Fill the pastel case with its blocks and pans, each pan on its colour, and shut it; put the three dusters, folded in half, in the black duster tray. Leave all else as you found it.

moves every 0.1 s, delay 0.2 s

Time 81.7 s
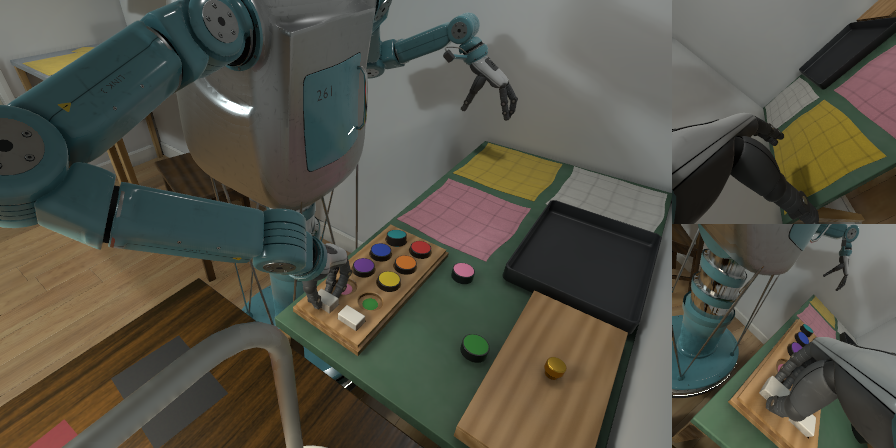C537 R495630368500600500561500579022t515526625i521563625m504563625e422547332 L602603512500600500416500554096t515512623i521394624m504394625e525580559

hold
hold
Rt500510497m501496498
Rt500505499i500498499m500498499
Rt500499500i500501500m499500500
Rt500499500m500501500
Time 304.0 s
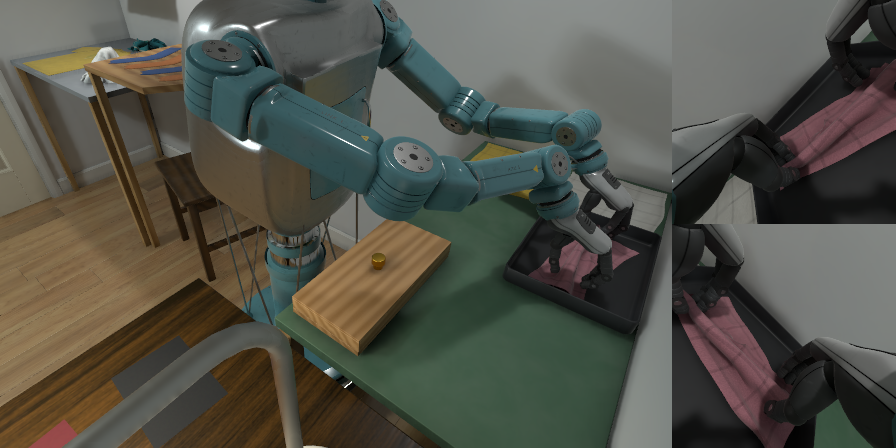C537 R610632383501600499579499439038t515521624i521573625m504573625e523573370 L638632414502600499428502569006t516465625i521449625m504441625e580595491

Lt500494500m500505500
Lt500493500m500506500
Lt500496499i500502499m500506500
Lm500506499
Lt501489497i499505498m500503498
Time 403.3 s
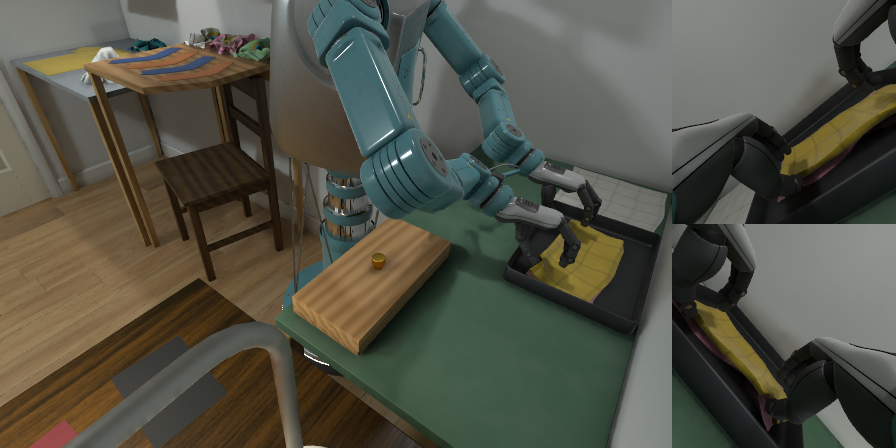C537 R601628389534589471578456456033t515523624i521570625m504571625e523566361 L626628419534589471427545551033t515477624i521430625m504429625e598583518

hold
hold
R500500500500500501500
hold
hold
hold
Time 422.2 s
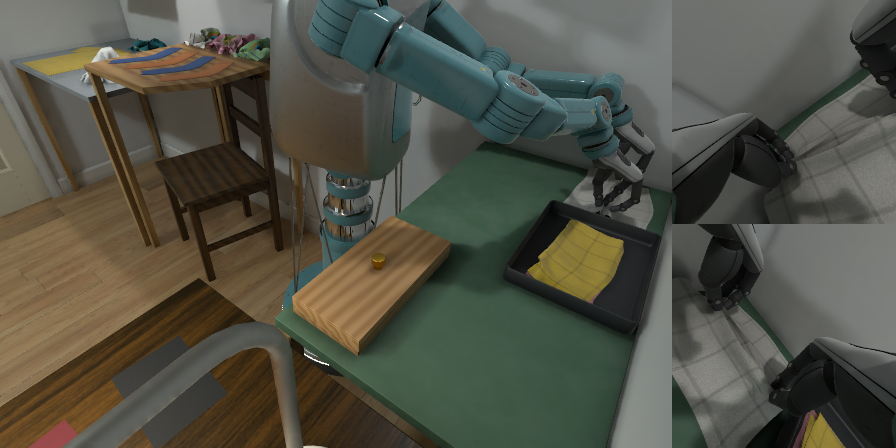C537 R654628437500600501591500458005t515534624i521546624m504563624e571562409 L681628468500600500412500548000t518458622i521443623m504455625e603579524

R499496500 L499496500
hold
R500499500 L500499500
hold
hold
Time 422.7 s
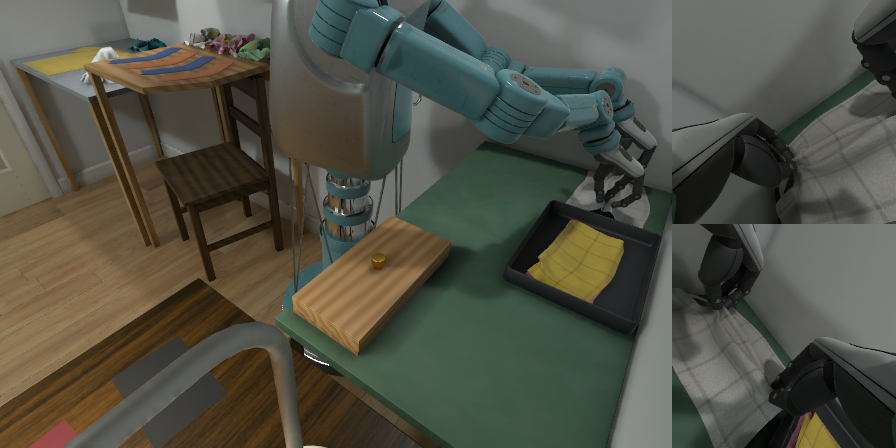C537 R654626437500600501591500458005t515534624i521546624m504563624e571561408 L681626468500600500412500548000t518458622i521443623m504455624e603579524

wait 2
Lt499491497i500504499m500502498
L500499500t498502500i500497500m500491500
L500498500t498514502i500490502m500483501
L500498500t497519503i500488502m500480501
L500498500m500483501
L500498500
Lt500503500
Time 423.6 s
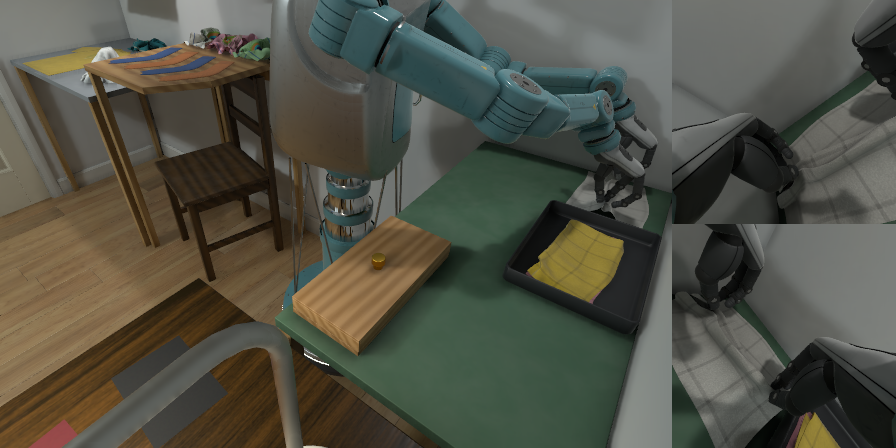C537 R654626437500600501591500458005t515534624i521546624m504563624e571561408 L681625468500600500412500548020t515471624i521433625m504438625e603579524

L500499500
L500499500
hold
hold
hold
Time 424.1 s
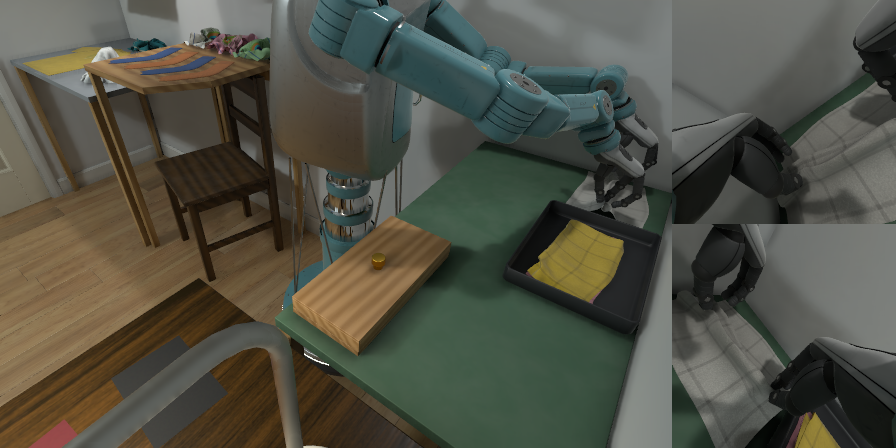C537 R654626437500600501591500458005t515534624i521546624m504563624e571561408 L681624468500600500412500548030t515476624i521431626m504431625e603579524

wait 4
Le496503494
Le494504490
hold
hold
hold
L499500501t500495500i500505500m500504500
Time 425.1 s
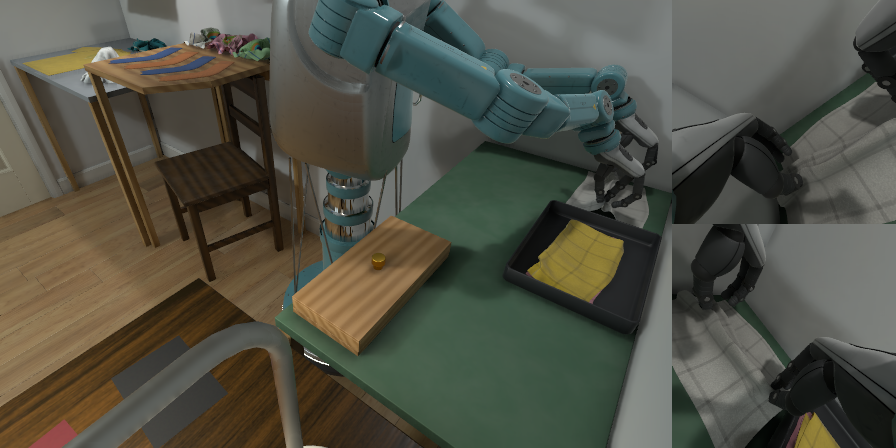C537 R654626437500600501591500458005t515534624i521546624m504563624e571561408 L681624468500600500412500548030t515476624i521431626m504431625e602580522

L497501503t500494500i500506500m500505500
L493502505500501500500t500494500i500506500m500505500
L490502507501502501500t500498500i500502500m500502500
L488502509t500495499i500504499m500502500e497508516
L487504510501502501500t500499500i500502500m500502500e498507521
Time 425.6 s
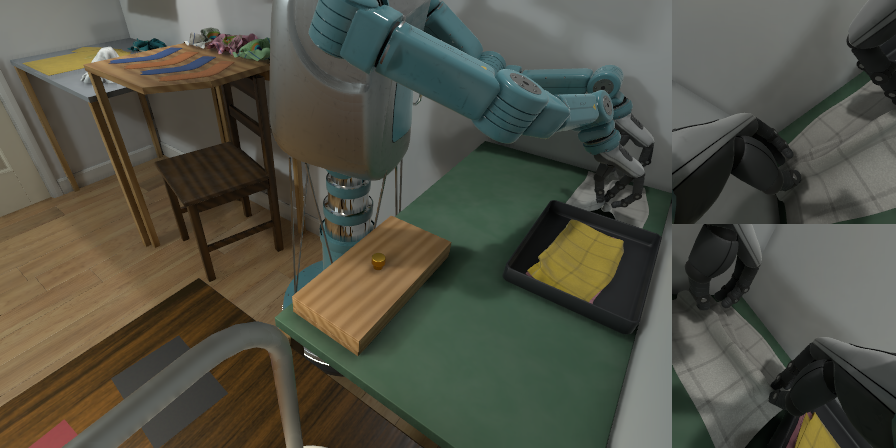C537 R654626437500600501591500458005t515534624i521546624m504563624e571561408 L678625470499600501413499549019t515470624i521437626m504436625e600583524

L488506510t500495499i500504499e498506521
L489508508500501501500t501489497i500508498m500504499e496506515
L492512506500501501500t500500501i500499500m500501500
L495515504t500503501i500497501
L497515502
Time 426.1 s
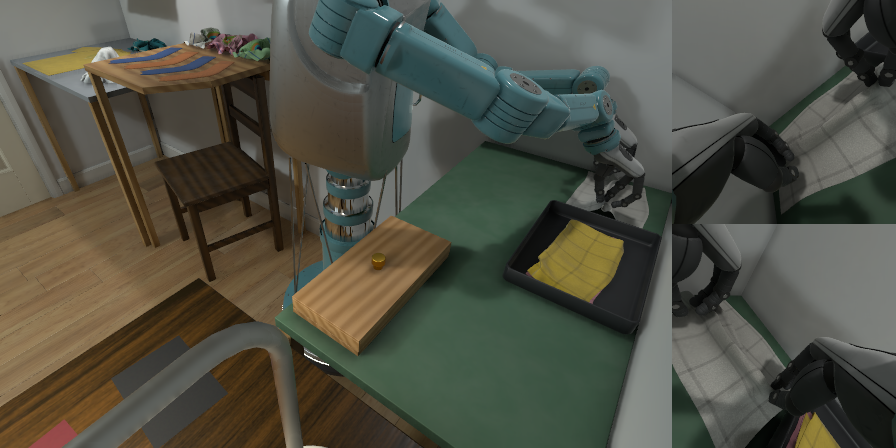C537 R654626437500600501591500458005t515534624i521546624m504563624e571561408 L672628474498600502414498551005t516462623i521444624m504440625e598586533

L498514502
L498510501
L499505501
L500502500
hold
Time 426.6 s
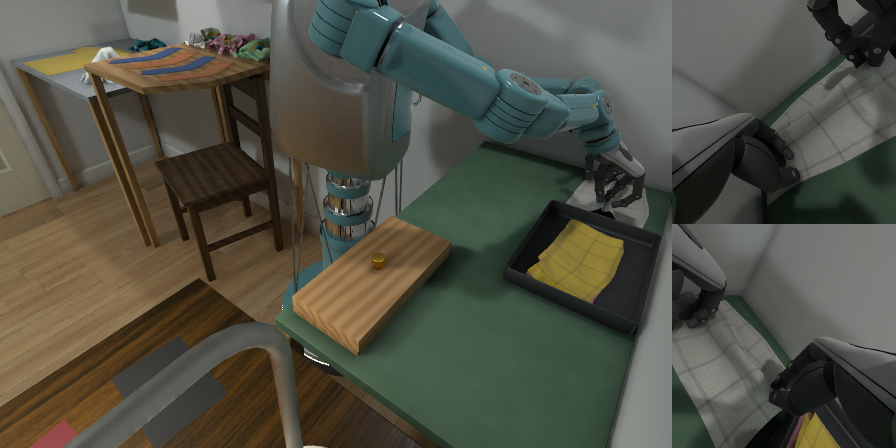C537 R654626437500600501591500458005t515534624i521546624m504563624e571561408 L671634475498600502414497552014t515467624i521439625m504439625e596588533

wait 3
L500501500
L500503500
L500504500
L499504500
hold
